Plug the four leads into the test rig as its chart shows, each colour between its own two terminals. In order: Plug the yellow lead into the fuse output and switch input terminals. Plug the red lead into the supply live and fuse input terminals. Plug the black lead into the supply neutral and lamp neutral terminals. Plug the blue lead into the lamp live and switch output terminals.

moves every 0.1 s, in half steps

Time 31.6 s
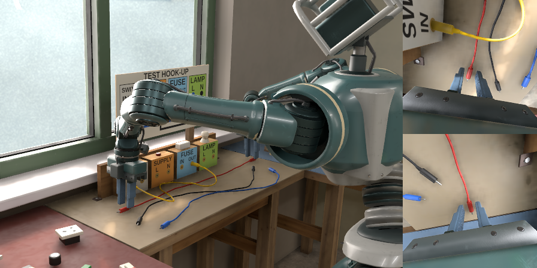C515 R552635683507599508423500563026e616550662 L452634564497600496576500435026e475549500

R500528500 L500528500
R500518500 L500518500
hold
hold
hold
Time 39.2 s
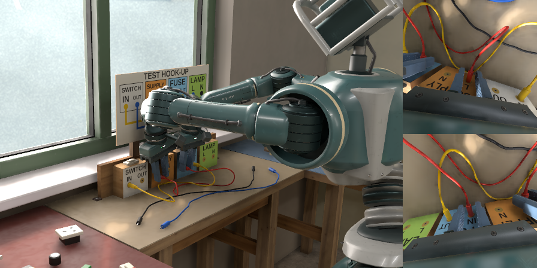C515 R492630630492600506437500422026e568556638 L473629609510598518437521425026e481557527

R502496500 L500496498
R511478496500504500500 L505482493500494500500
R523456494502512500500 L510464486498486498500
R552442505507528503500 L510456476496468499500
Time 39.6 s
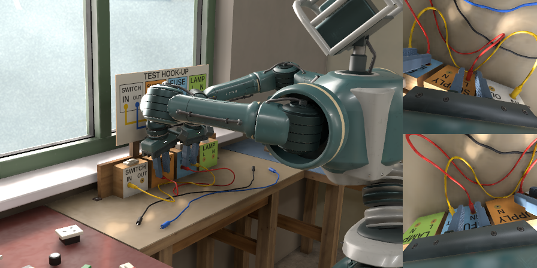C515 R496624630492599508432501427026e570552640 L475624607510598518443520420026e480554525

R579440522509542504500 L506456464493450497500
R597452539509546504500e578438547 L499462453493442497500
R607468549509546502500 L494470444493438497500
R610484555509546502500 L491478439493438497500e494460448
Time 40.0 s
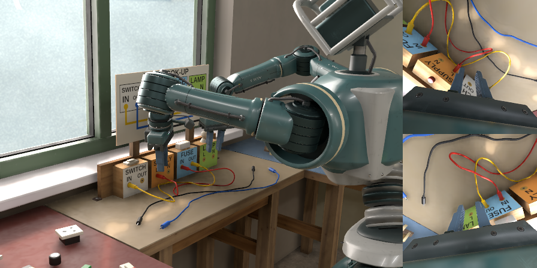C515 R517615639493598518411502454026e587539650 L474617596503599517484517403026e478546515

R612494556509546502500 L486484434491438498500
R613504558509546502500 L483488430491438496500
R610514557511546502500 L482490426491438496500
R599534551511546502500e571504519 L482494428491438498500
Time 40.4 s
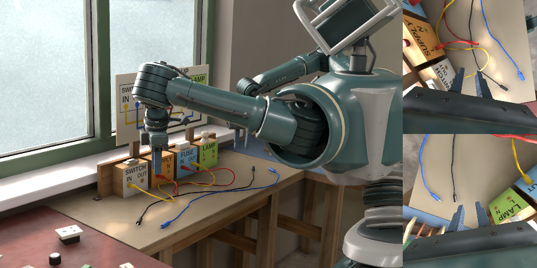C515 R541616651498596527401501487026e607537658 L471614581498599511530511405026e477540503

R588550545509546502500e554524516 L482498426491438498500
R554552529506534501500e534542516 L482502426493438497500
R523548512504518499500 L482504428493438497500
R505528503 L484506428491438498500
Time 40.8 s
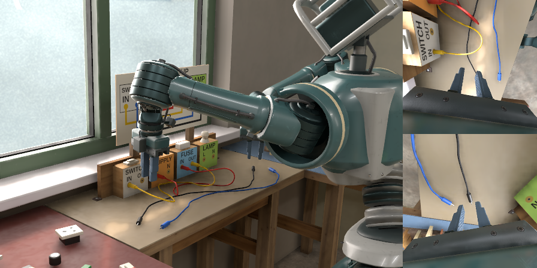C515 R551627656503595530400500509026e615543661 L467614564496600505570506429026e478538491

L485510430491440496500e501514453
L486516434491438498500e501520453
L487524439491438498500e502518459
L488532449493440497500e500528467
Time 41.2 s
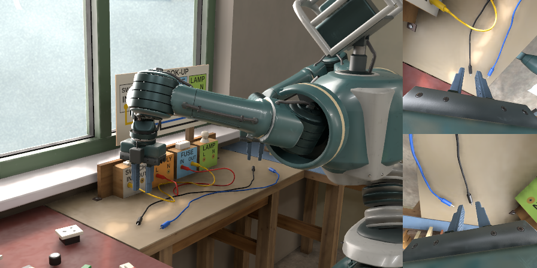C515 R551627656503595531400500508026e614544661 L464619550498600498595502468026e478541481

L493538463493446497500e497530484
L496538478496462499500
L499534492498480498500
L500522498498492500500
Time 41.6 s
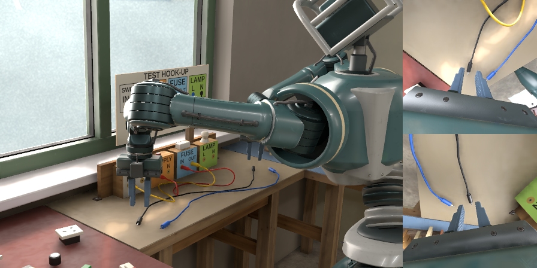C515 R551627656503595531400500508026e614544661 L463626546500600495600500493026e478546479

hold
L500500500500500500500
hold
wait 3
R500500502
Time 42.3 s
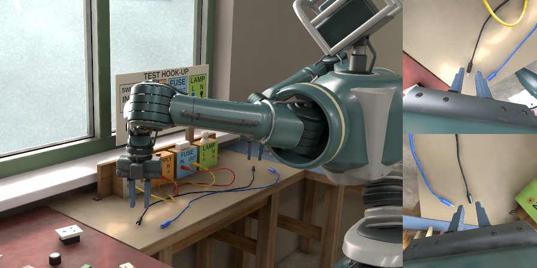C515 R551627656503595531400500508026e614544661 L463627546500600495600500493026e477546480

hold
hold
hold
R500520502 L500520502
R499540504500498502500 L502540502
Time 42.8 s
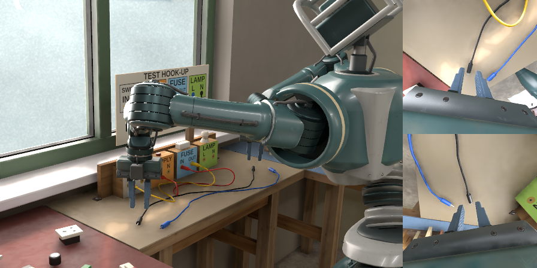C515 R551628656503595531400500508026e614544661 L463628546500600495600500493026e477547480

R498546502500496500500 L502546502
R500540502 L500540500
R500528500 L500528500
R500516500 L500516500
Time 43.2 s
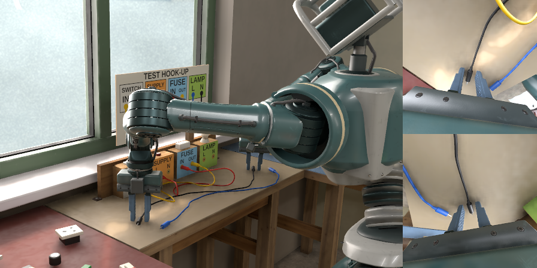C515 R551637657502595531400500507026e612549661 L464637547500600495600500493026e476550482

hold
L500502500
R500504500500500500474 L500502500500500500474
hold
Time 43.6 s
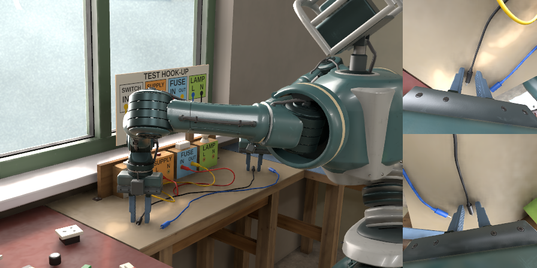C515 R551637657502595531400500507024e612549661 L464637547499600495600500493024e476550482

hold
hold
hold
hold
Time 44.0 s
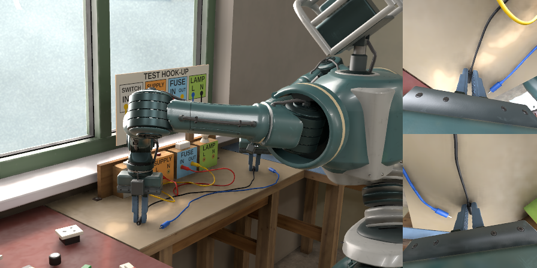C515 R551637657502595531400500507010e612549661 L464637547499600495600500493010e476551482

hold
hold
R500484500500498502500 L500480500500504500500
R498462500500492502500 L500458502500510500500
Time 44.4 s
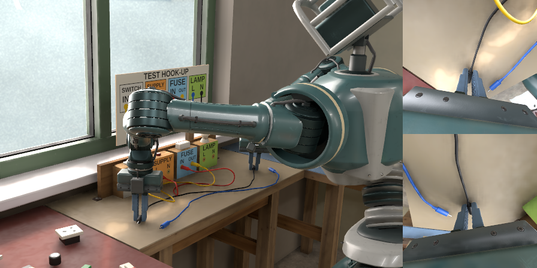C515 R551635657501595531400500505010e613548661 L463635547499600495600500491010e476550482

R496444501500474500500 L504442509500530500500
R493442503500454498500 L507444517500550500500e503476504
R485448507500444500500 L511450526500560500500e501474516
R476456511500442500500 L515458536500562500500
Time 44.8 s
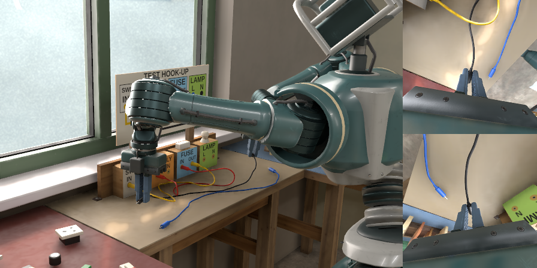C515 R548623658491595529404500471010e619543661 L465623551497600496589500455010e477545482

R459472520500442500500 L519468549500562500500
R446488526500442500500e491492498 L523478557500562500500
R446506524500442500500 L526486562500562500500
R450514517502446500500 L529488566502562500500
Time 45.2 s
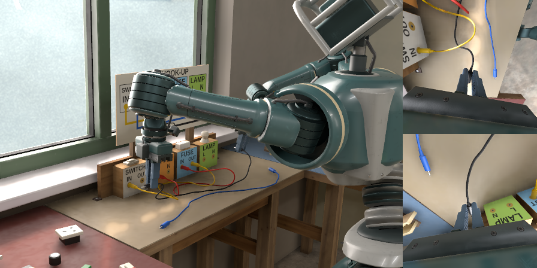C515 R537622663479595523426500433010e618542661 L471618564496600497558500419010e476543492

R463520509502462500500 L531492569502562500500
R474520503500480502500 L529494570500562500500e504492562
R486514503 L529498570500562500500
R494506501500498500500 L531500569502562502500
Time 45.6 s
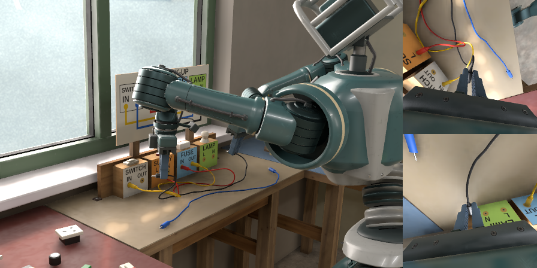C515 R532625663476595520435500424010e615545661 L477617579495600499515500401010e477542506

R498502500 L531502567502562502500
L529504568502562500500
L525510567500562500500
L520514565502562500500
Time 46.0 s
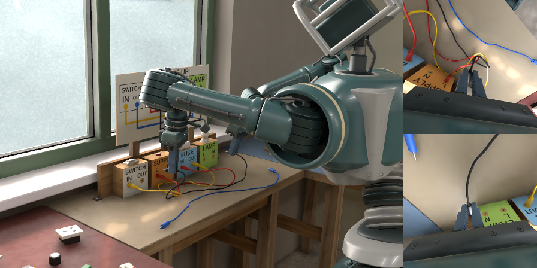C515 R532625663476595520436500423010e614545661 L483619594495600501468500405010e479545519

L513522561502560500500
L506528556502556500500
L500528543500538502500
L497524529500520502500
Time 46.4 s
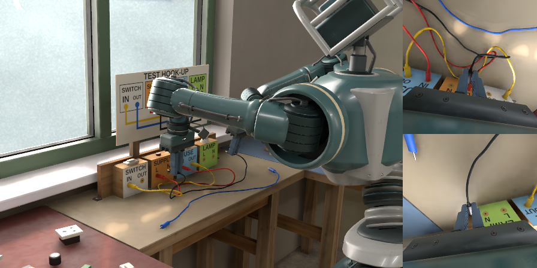C515 R532625663476595520436500424010e614545661 L484624605496600503438500422010e482551529

L497516515
L495506507502502500500
L498502502
L500500500500500500500
hold
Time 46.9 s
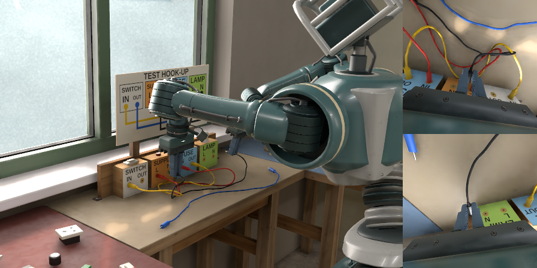C515 R532625663476595520436500424010e614545661 L484626606496600504436500423010e483553531

hold
hold
R485510486500498500500 L509508517
R471518475 L516516534498500498500
R465518476 L516518540497502496500
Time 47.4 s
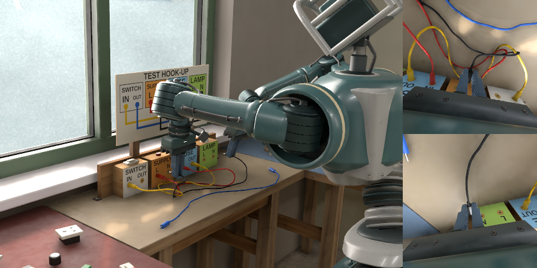C515 R529627661476595520436500423010e611546660 L485628610497600503436500423010e485554535

R466514484500498500500 L509512535
R473508497 L497508525
R479502508 L487504519
R484500511 L486500515
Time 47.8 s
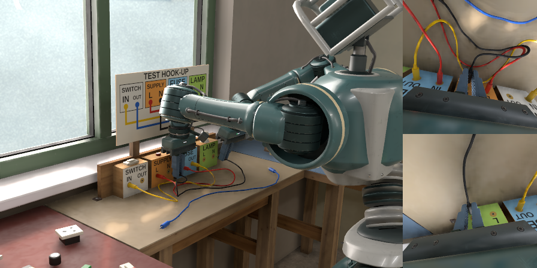C515 R523629660476595519437500422010e604547659 L485629616498600502435500424010e488557541

R486500511 L488500510
R488500510 L487500508
R490500510 L487500508500500502500
R491498508 L489500506
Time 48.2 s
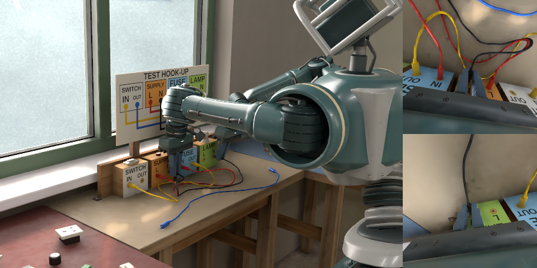C515 R520630662477595519437500422010e602548659 L483629618498600502435500424010e490558543

hold
hold
hold
hold
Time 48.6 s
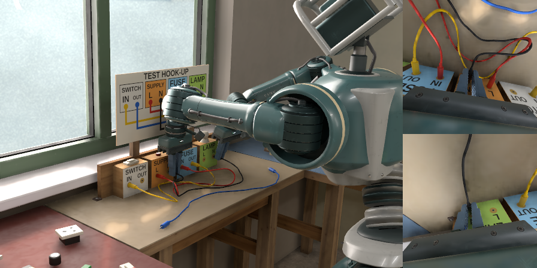C515 R520630662477595519437500422010e602548659 L483629618497600502435500424010e490558544

R495496505 L493500503
R493496507 L487498507502498502500
R491496508503500504500 L485498507
R489496508 L485498507503498504500
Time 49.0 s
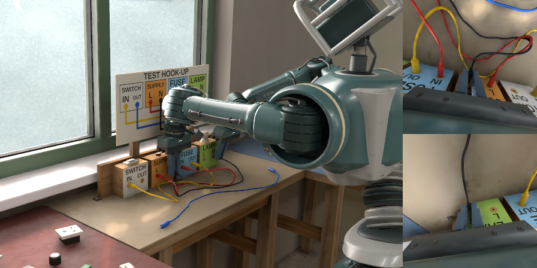C515 R519630663476595519437500422010e602548659 L482629619498600502435500424010e491559544

R490496510503502506500 L481498510
R491494508 L479496510505498505500
R493494507503500504500
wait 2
R497496505502500502500 L487498507503498504500
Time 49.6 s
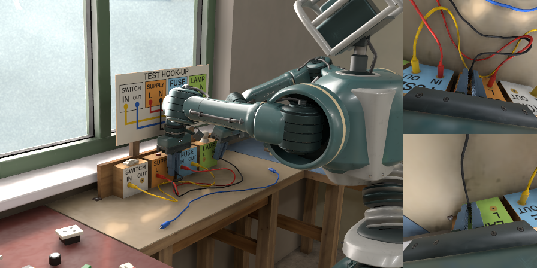C515 R519630663476595519437499423010e601549659 L482629619498600502435500424010e491559545

R498498502500500500500 L493498505
R500500500 L498500502500498502500
R502500500500500500500 L502500500500500500500
hold
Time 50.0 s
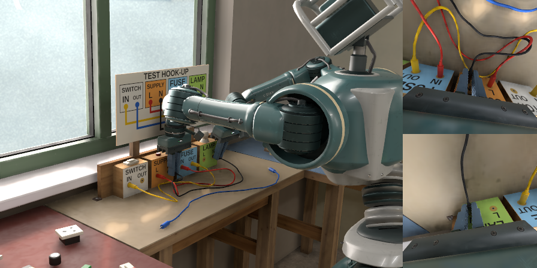C515 R519630663476595519437499423010e601549659 L482629619497600502435500424010e491559544

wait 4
L504500499
hold
hold
R500500500 L502500502
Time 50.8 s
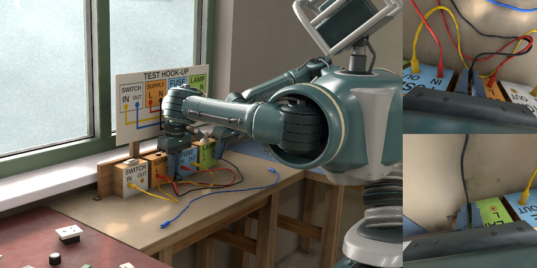C515 R519630663476595519437499422010e602549659 L482629619497600503435500424010e490558544

R498500500500500498516 L500500502500500498516
hold
hold
hold
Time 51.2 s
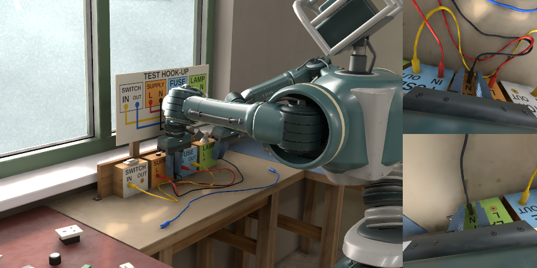C515 R519630663477595519437500422026e601549658 L482629619498600502435500424026e491559545

R502496500 L500496498
R509478494500502502500 L507480493500494500500e495478493
R522456488500506502500 L513460481500484500500
R551440480500514500500 L513448459500466500500
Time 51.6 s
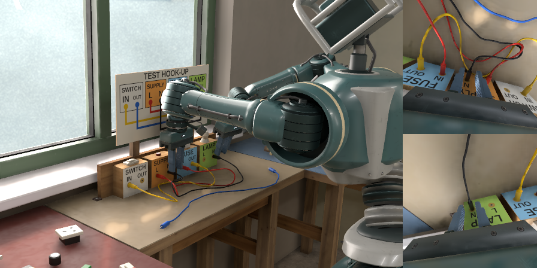C515 R522623661477595520434499425026e604546659 L484624616497600502442500418026e489554542

R580438479500522498500 L510450435498448500500
R600450481500526500500e586464504 L505458416498440500500
R613470483500526500500 L500470402498438500500
R621492482500526498500 L494480393500436500500
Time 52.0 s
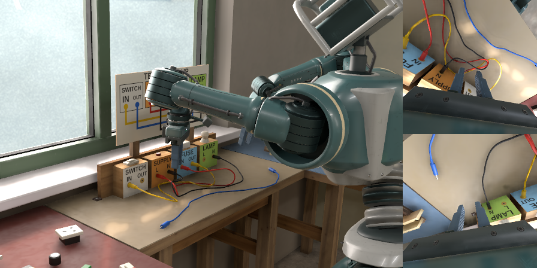C515 R545614657480595524421500438026e623539660 L485616597496600501484500401026e481545526

R621510482500526498500e604528501 L494486391500436500500e476468403
R611534485500526498500e593546499 L493492387498434500500e484470401
R594552489500526498500e575548496 L493496387498434498500
R556556494500518500500e538540497 L492502390498436498500
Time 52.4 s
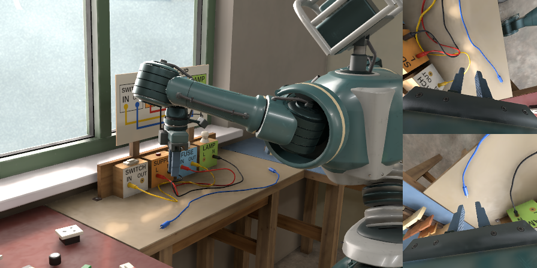C515 R567622654486595527411500454026e643547660 L483614573496600499533500405026e477539504

R522550498500510500500e506532501 L491508388498436500500
R506530499500504498500e494516503 L492514392498436500500
R502510500e494504501 L491520398498436500500
Re500504500 L494532412498438500500
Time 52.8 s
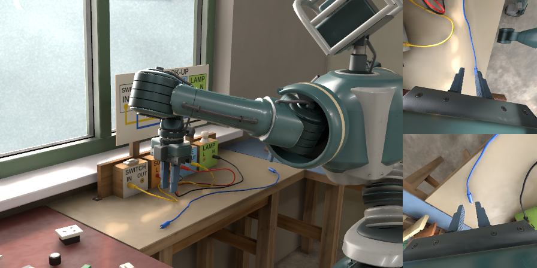C515 R568627654487595528410500457026e643551660 L482617550496600497573500431026e478540482

L495542432498444500500
L499546460498460500500
L499542482500478500500
L499526494
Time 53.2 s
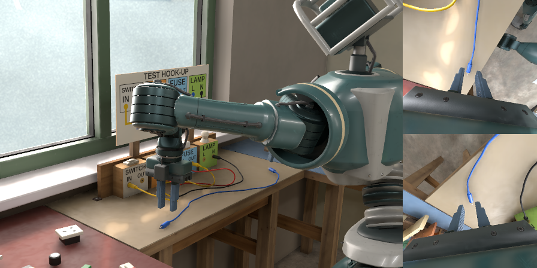C515 R568627654487595528410500457026e644552660 L481627542497600496588500452026e479545474

L500508500500498500500e498510502
hold
L498500500
hold
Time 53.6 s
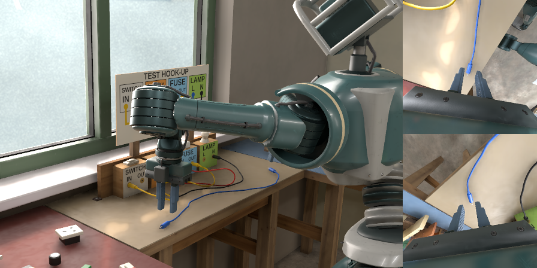C515 R568627654487595528410500457026e644552660 L481627542497600496588500452026e479547473

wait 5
L498500500
hold
hold
hold
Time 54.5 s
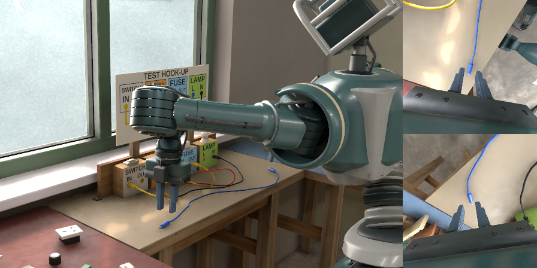C515 R568627654487595528410500457026e644552660 L481627542497600496588500452026e479547473

R498520498 L500520500
R496540499 L500540500
R496546499500498500500 L500546500
R498538498 L500538500500500498500
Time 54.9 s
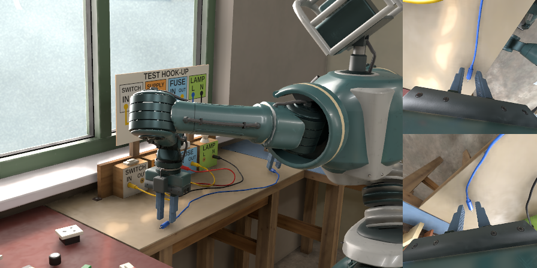C515 R567635654487595527410500456026e641554661 L481635542498600495588500452026e478549475

R500526500 L500526500e497522505
R500516500 L500516500e498522500
R500508500 Le500510498
hold
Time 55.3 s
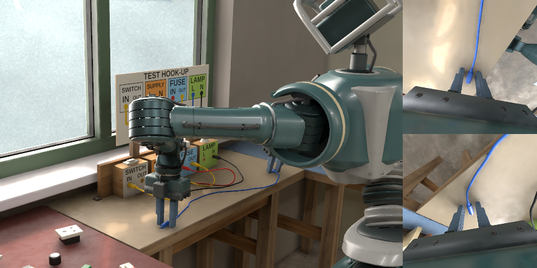C515 R567637654486595528410500456026e640554661 L481637542498600496588500452026e478553476

hold
R500506500500500500474 L500502500500500500474
hold
hold
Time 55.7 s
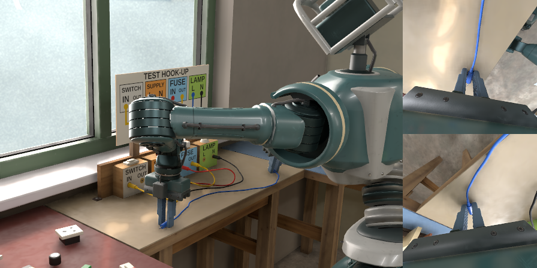C515 R567637654486595528410500456011e640555661 L481637542498600496588500452012e478553475

hold
hold
hold
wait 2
R500484500 L500480500498504500500
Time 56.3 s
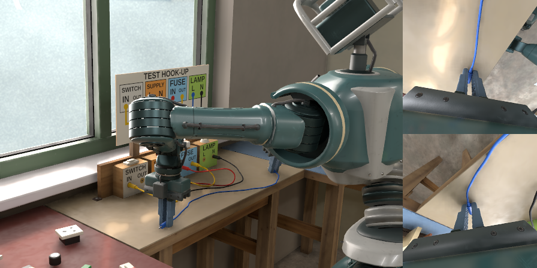C515 R567637654486595528410500456010e640555661 L481637542498600495588500452010e478553475

R498458500500496500500 L500456500498512500500
R482426499500486500500 L497442507500532500500
R461412497500478500500 L494442513500550500500
R430428497500474500500e452460503 L490448522500560500500
